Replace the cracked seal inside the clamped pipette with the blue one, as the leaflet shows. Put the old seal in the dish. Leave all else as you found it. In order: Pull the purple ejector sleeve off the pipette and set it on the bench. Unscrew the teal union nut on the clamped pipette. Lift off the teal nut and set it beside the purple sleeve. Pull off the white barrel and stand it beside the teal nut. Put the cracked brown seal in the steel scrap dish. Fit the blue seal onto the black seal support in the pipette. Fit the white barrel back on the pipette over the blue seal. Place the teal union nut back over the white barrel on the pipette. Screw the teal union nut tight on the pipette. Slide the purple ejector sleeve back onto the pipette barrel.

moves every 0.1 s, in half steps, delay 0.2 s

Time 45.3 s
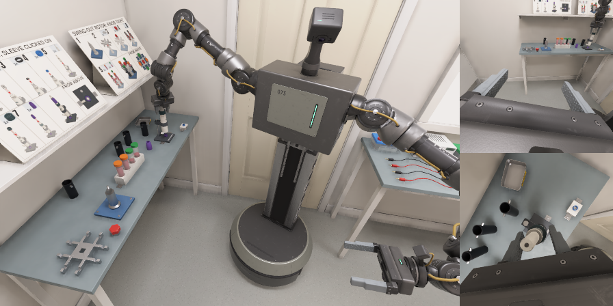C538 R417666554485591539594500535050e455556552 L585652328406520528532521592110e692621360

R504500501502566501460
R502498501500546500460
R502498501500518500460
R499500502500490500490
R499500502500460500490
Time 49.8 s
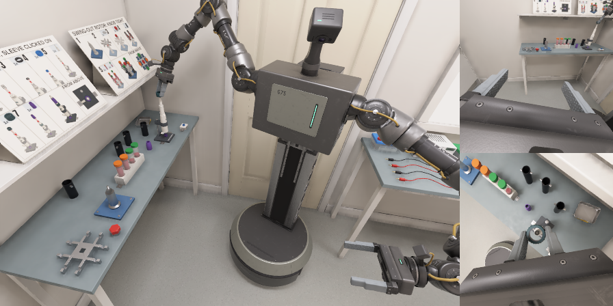C538 R417639554467591474438500579035e490534566 L585652328406520528532521592110e692621360

hold
R501500496
R501496477500502500500
R499494454
R502494434500504500500
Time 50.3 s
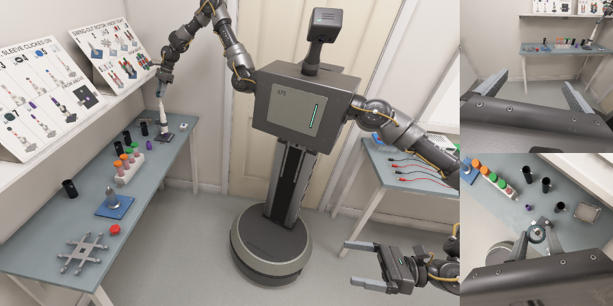C538 R417639551467591474439500579035e490534566 L585652329406520528532521592110e692621360

R508498426500504500500
R510514433500506500500
R506536447500508500500
R502564458498510499500
R496586462500514500500e434544498
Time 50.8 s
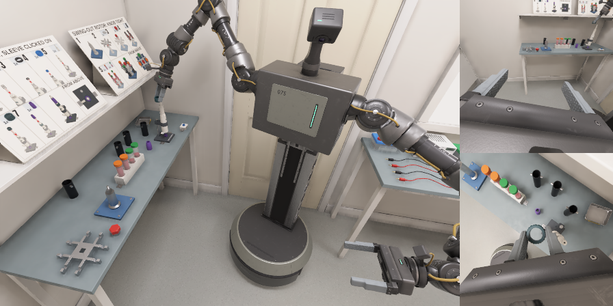C538 R418641536466591476443500582035e486532561 L585652328406520528532521592110e692621360

R492600467500518500500e424558496
R488602471500522500500
R486604475500524500500
R487604480502528501500
R488606482500530500500
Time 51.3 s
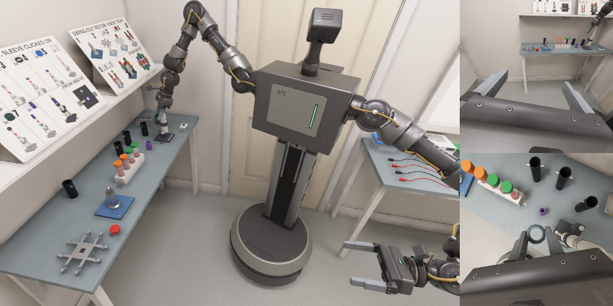C538 R416666527463591482457501590035e467548561 L585652328406520528532521592110e692621360

R485604483500532500500
R486604486500536500500
R487602489502538501500
R490590494502536501500
R495576496502530501500
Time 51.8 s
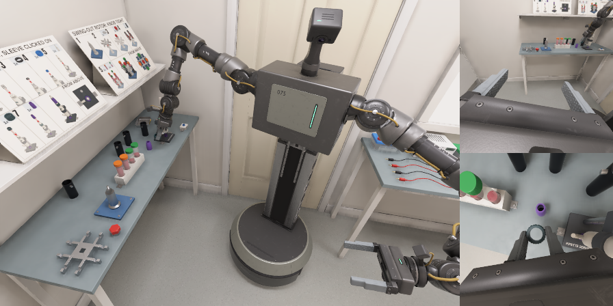C538 R412693523459591494485500599035e452575559 L585652328406520528532521592110e692621360

R496556499499520502500
R500540500499510502500
R500526500500504500500
R502518501
R500510500
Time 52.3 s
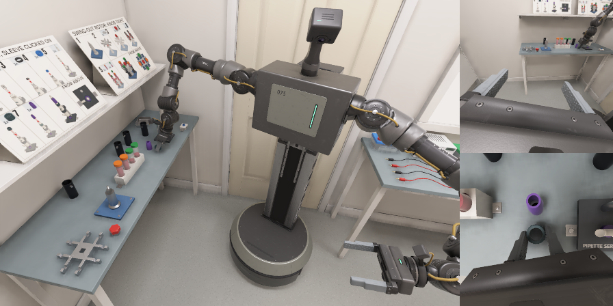C538 R412707523458591501501500600035e448591558 L585652328406520528532521592110e692621360

hold
hold
R500502500500500500516
hold
hold
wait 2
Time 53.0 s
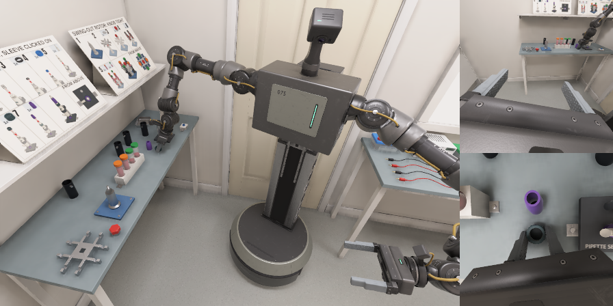C538 R412708523458591501502500600046e448592558 L585652328406520528532521592110e692621360

hold
R504488500500502500500
R513466501500504500500
R520438504500508500500
R529418509500512500500
R533404513500514500500
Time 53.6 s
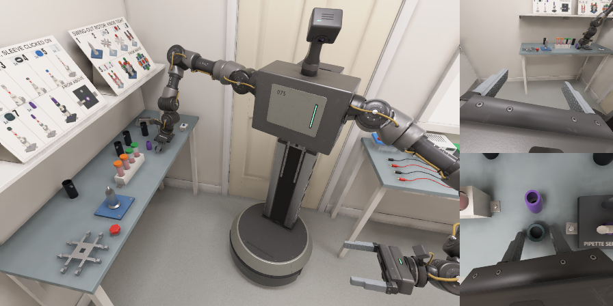C538 R413704523458591501504500600051e449586558 L585652328406520528532521592110e692621360

R534402518500512500500
R532404528500512500500
R531408540500514500500
R527412552500512500500
R521418562500512500500
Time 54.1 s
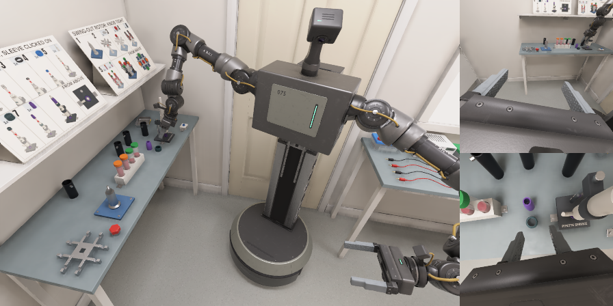C538 R422678529458591507516500599051e457561559 L585652328406520528532521592110e692621360

R513422570501512498490
R505428573501512498500
R498432566500510500500
R495438550500508500500
R497448533500506500500
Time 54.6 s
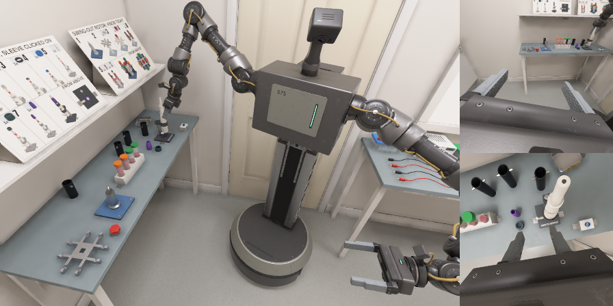C538 R425659545459591511526500597041e476541562 L585652328406520529532521592110e692621360

R500462522500504500500
R501476513
hold
hold
hold
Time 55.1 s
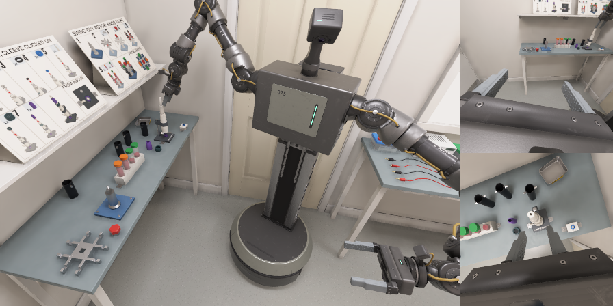C538 R425649552460591512529500596041e484535562 L585652328406520528532521592110e692621360

hold
hold
hold
hold
R483514504
R468526509
